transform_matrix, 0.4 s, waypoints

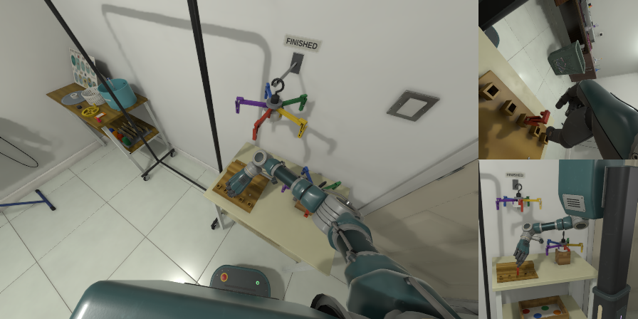R 463 86 90, 15 48 -87, -91 41 7, 22, tips 15 21 124, 15 73 126, 6 43 74, -10 40 66, -22 39 59. Base. Camera 128 8 788, 60 8 -80, 13 -99 0
matrix: -0.392 -0.908 0.149 0.463 -0.776 0.413 0.476 0.086 -0.494 0.072 -0.867 0.090; gripper: 0.022; thumb: 0.015 0.021 0.124; index: 0.015 0.073 0.126; middle: 0.006 0.043 0.074; ring: -0.010 0.040 0.066; little: -0.022 0.039 0.059
base: 0.000 0.000 0.000

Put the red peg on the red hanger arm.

matrix: -0.390 -0.908 0.152 0.463 -0.778 0.413 0.474 0.087 -0.493 0.066 -0.867 0.074; gripper: 0.021; thumb: 0.015 0.023 0.124; index: 0.015 0.071 0.125; middle: 0.006 0.044 0.074; little: -0.021 0.039 0.059
